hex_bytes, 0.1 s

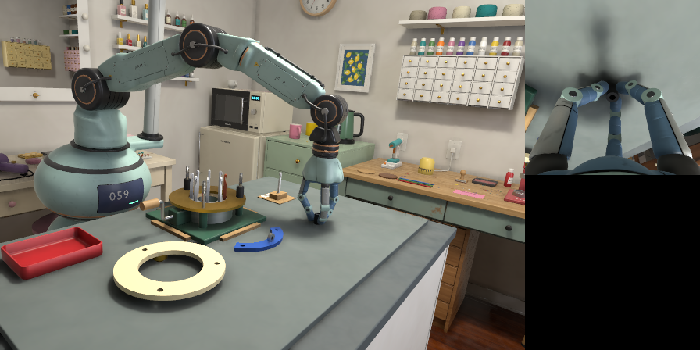R 156 304 819, 1 100 0, 88 0 -48, 15, tips 0 -15 148, 12 8 147, -11 13 146. Base. Camera 334, 2 25 97, 100 -7 0

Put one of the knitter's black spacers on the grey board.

800800800800800800FFF80080B7EE8008008007F17D9809800800800
